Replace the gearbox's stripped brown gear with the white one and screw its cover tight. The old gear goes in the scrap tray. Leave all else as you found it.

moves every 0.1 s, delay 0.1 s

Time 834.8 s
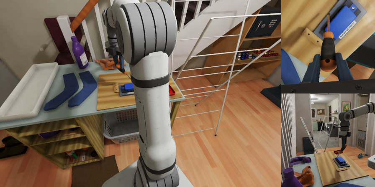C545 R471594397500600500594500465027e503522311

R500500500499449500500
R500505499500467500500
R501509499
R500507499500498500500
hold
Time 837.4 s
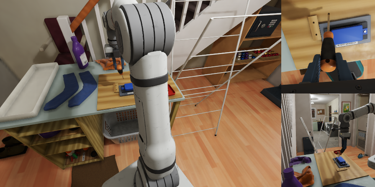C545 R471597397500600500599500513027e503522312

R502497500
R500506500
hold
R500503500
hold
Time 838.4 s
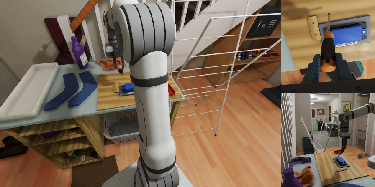C545 R471596398501600501599499512027e503522311

R499497498506507497500
R499500500508509496500
R498504503509512495500
R497507502511513494500
R498509505511514494500
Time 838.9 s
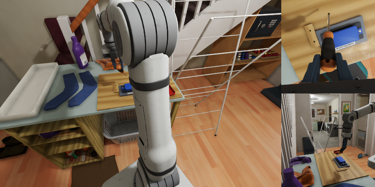C545 R470597398510599514599491492027e502521307

R498510507511514494500
R499512508511513494500
R499513508512513494500
R499513510512514494500
R499514514511514494500
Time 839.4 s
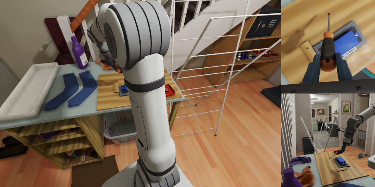C545 R469603402526592529593485465027e498521308

R500516515511513494500
R501517515511513494500
R500518516512514494500
R501518518512514494500
R502518519511513494500
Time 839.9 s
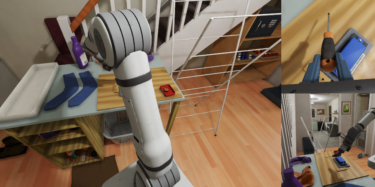C545 R470613411544582538579485440027e490527317

R503518520511513495500
R502520521512514495500
R502520522512514494500
R502520522511513494500
R502520522511513494500
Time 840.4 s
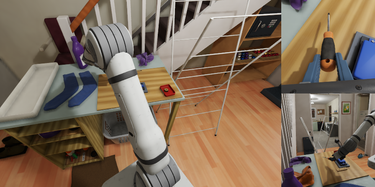C545 R471623422561568540560492421027e480538331

R503518519510511495500
R502516516509509496500
R502510512506507497500
R501506508504505498500
R501503503502502499500
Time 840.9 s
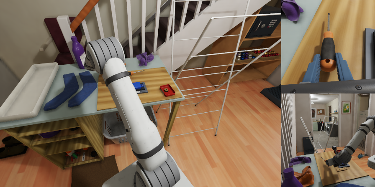C545 R472630430572559537546500411027e474549341

hold
R500499500
hold
R500500500
R500502499
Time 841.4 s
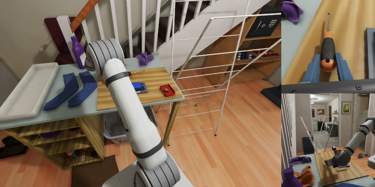C545 R472631430572558538546500411027e474549341

R500504500
R500505500
R501505500
R501505500
R500505500
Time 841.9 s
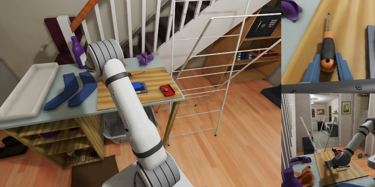C545 R472633430572558538546500411027e473550342

R500505500
R500505499
R500505500
R500505500
hold
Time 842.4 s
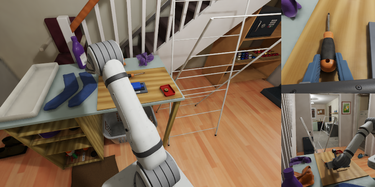C545 R472636430572558538546500411027e473551343

R500499500
hold
hold
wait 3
R500500500500500500517
hold
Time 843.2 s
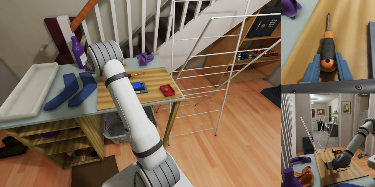C545 R472636430572558538546500411027e473551343

hold
hold
hold
hold
hold
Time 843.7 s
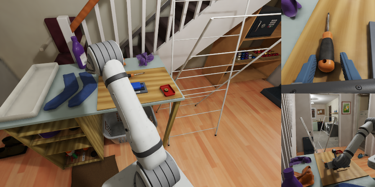C545 R472636430572558538546500411044e473551343

hold
R501500500499502501500
R503501501498504503500
R503502502498505505500
R503501502498504505500
hold
R501500500499501501500
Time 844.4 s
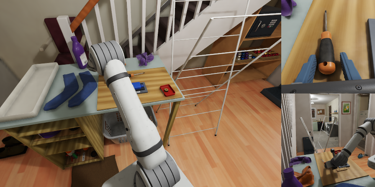C545 R473637431570564531540500409044e474552345

hold
R500500500500500500497
hold
hold
hold
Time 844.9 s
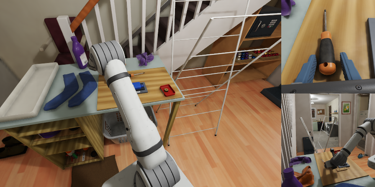C545 R473637431570564531540500408041e474552345

R501499500500500500497
hold
R500500500500500500497
hold
R500500500500500500497
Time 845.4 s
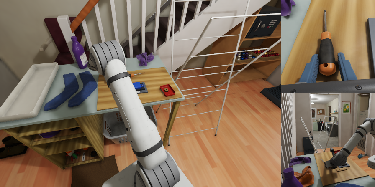C545 R473637431570564531540500408035e474552345

hold
R500500500500500500497
R500500500
R500500500500500500497
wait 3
R500495499
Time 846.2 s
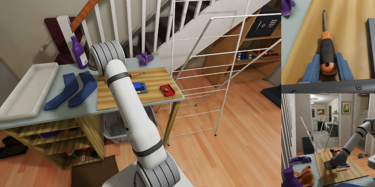C545 R473637431570564531540500408029e474552345

R499488499500501501500
R496477497499501503500
R493468494498502506500
R488459488498502508500
R485455484497503510500
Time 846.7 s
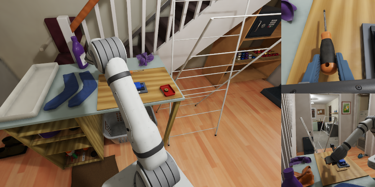C545 R469621427565571527538501407029e477546340

R483461484497503510500
R485471485497502508500
R486478486498501507500
R485477484498502508500
R479473477497503510500
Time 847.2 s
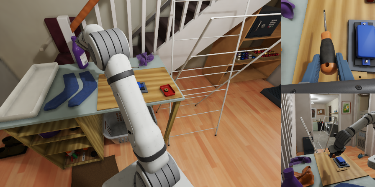C545 R462608420554581522534502406029e480538332

R472470469496503513500
R469473464495503515500
R469478463495503516500
R472487464495503516500
R476495465494504517500
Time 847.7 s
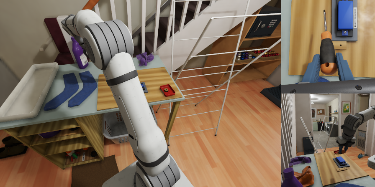C545 R446595402532594512529503404029e483531321

R483505470494504517500
R490513477494504517500
R498518484495504516500
R504519490495503514500
R506516495497502510500
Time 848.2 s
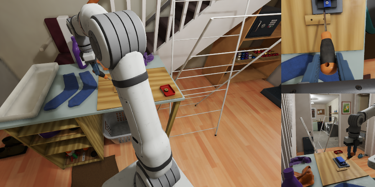C545 R442601391504600501522501402029e491525314

R506512499498502507500
R505507500
R505504501
R507502501
R511501502
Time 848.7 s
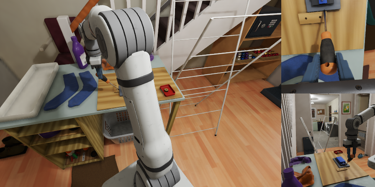C545 R445605391498600500520500402029e493524314

R513498503
R514494504
R517490504500500499500
R520489505
R522490506
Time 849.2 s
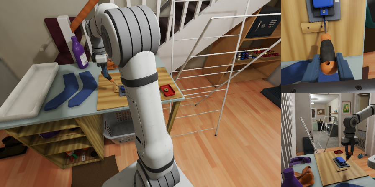C545 R453602393498600500520500402028e497523313

R525492507500500499500
R527493507
R527495507500500498500
R522497505
R515499503
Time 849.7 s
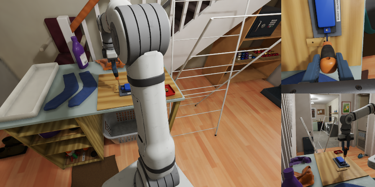C545 R466599396500600500521500402028e501522312

R508499501
hold
hold
R499493500500500499490
R498485500500500500490
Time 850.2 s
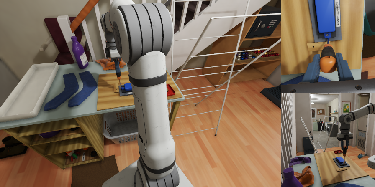C545 R468598397500600500520500402028e501522312

R498479500500500500490
R499480499500496500500
R500487500500479500500
R502494500500461500500
R505498501499452500500
